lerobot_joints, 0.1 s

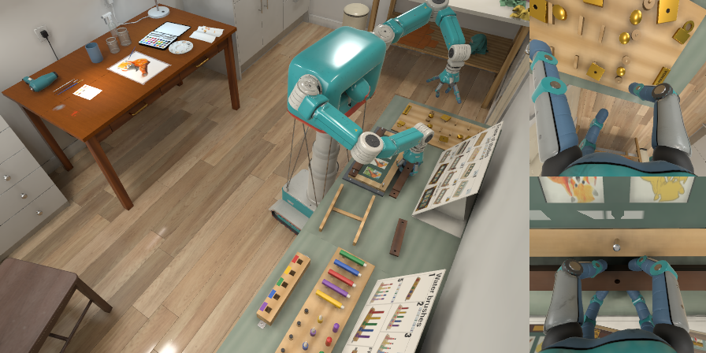R joints 74 17 -79 78 75 -80 21, 442 -4 15, 0 0 -100, 58 81 0, 43, tips 0 -28 122, 29 0 122, 0 28 122, -28 0 122. L joints 72 94 -76 124 -84 76 -62, 359 391 160, 0 0 -100, -29 -96 0, 45, tips 0 29 123, 96 0 109, 0 -29 123, -96 0 108. Torso joints 464. Base. Camera 739 -1179 1246, -46 44 -77, 73 69 -4
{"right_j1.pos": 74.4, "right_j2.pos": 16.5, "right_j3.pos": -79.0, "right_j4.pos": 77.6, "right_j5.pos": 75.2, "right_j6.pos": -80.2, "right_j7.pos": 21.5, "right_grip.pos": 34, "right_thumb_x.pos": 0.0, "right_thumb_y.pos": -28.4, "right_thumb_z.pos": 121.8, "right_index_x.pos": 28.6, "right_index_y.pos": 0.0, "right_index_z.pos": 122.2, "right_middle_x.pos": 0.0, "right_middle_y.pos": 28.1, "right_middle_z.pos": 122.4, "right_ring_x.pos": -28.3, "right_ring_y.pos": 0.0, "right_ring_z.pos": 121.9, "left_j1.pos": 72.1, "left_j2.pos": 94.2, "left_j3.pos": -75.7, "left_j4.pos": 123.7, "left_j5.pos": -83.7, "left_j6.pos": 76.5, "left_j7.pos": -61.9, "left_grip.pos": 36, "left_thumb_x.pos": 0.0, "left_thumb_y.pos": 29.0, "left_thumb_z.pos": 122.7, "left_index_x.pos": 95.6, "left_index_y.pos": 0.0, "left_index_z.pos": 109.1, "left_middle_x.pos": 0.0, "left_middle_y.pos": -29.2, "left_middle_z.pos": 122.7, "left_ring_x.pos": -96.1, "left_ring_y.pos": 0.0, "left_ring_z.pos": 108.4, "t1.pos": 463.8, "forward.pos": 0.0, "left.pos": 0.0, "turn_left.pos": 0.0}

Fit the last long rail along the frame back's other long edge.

{"right_j1.pos": 74.9, "right_j2.pos": 17.1, "right_j3.pos": -78.5, "right_j4.pos": 78.5, "right_j5.pos": 75.6, "right_j6.pos": -80.9, "right_j7.pos": 21.8, "right_grip.pos": 22, "right_thumb_x.pos": 0.0, "right_thumb_y.pos": -8.0, "right_thumb_z.pos": 112.6, "right_index_x.pos": -1.1, "right_index_y.pos": 0.0, "right_index_z.pos": 107.0, "right_middle_x.pos": 0.0, "right_middle_y.pos": -2.6, "right_middle_z.pos": 106.3, "right_ring_x.pos": 0.3, "right_ring_y.pos": 0.0, "right_ring_z.pos": 107.6, "left_j1.pos": 72.1, "left_j2.pos": 94.2, "left_j3.pos": -75.7, "left_j4.pos": 123.7, "left_j5.pos": -83.7, "left_j6.pos": 76.5, "left_j7.pos": -61.8, "left_grip.pos": 36, "left_thumb_x.pos": 0.0, "left_thumb_y.pos": 29.2, "left_thumb_z.pos": 122.8, "left_index_x.pos": 96.6, "left_index_y.pos": 0.0, "left_index_z.pos": 108.6, "left_middle_x.pos": 0.0, "left_middle_y.pos": -28.7, "left_middle_z.pos": 122.7, "left_ring_x.pos": -96.0, "left_ring_y.pos": 0.0, "left_ring_z.pos": 108.6, "t1.pos": 463.9, "forward.pos": 0.0, "left.pos": 0.0, "turn_left.pos": 0.0}
